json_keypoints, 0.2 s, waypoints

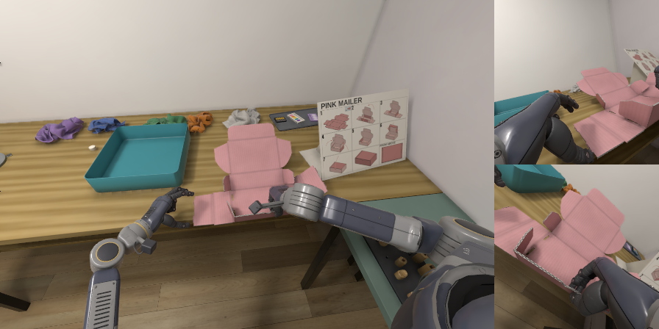R 458 -171 43, 1 0 -100, 100 -3 1, 0, tips 14 38 123, 23 50 124, 6 51 124, -10 43 56, -22 42 51. L 516 107 49, 33 -64 -69, -82 16 -54, 82, tips 15 2 124, 24 -95 126, 7 -95 125, -10 -40 66, -21 -39 59. Base. Head -10 43. Camera 113 -15 603, 71 -13 -69, -18 -98 0
{"right": {"points": [457.5, -171.3, 163.2, 448.4, -171.0, 43.2, 468.3, -171.6, 43.3], "thumb": [13.6, 37.6, 122.6], "index": [22.9, 50.4, 124.4], "middle": [5.5, 50.9, 123.6], "ring": [-9.7, 42.5, 55.7], "little": [-22.2, 42.3, 51.0]}, "left": {"points": [475.6, 183.7, 132.1, 473.4, 115.3, 21.0, 557.9, 99.0, 76.6], "thumb": [15.0, 2.0, 124.3], "index": [24.1, -95.3, 125.6], "middle": [6.7, -95.3, 125.5], "ring": [-9.7, -40.4, 65.9], "little": [-21.1, -39.4, 59.3]}, "base": [0.0, 0.0, 0.000], "head": [-0.181, 0.758]}

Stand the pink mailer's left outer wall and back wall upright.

{"right": {"points": [458.5, -171.4, 162.5, 448.6, -170.8, 42.5, 468.6, -171.4, 42.5], "thumb": [15.9, 70.6, 105.6], "index": [18.2, 31.2, 113.7], "middle": [4.0, 32.9, 111.6], "ring": [-9.9, 42.0, 56.3], "little": [-21.9, 42.3, 51.0]}, "left": {"points": [475.0, 185.5, 103.4, 480.4, 112.6, -4.6, 563.4, 103.1, 54.4], "thumb": [15.2, 1.4, 124.2], "index": [24.0, -95.5, 125.6], "middle": [6.6, -95.5, 125.5], "ring": [-9.8, -40.4, 66.1], "little": [-20.9, -39.4, 59.3]}, "base": [-0.1, 0.1, 0.000], "head": [-0.182, 0.758]}
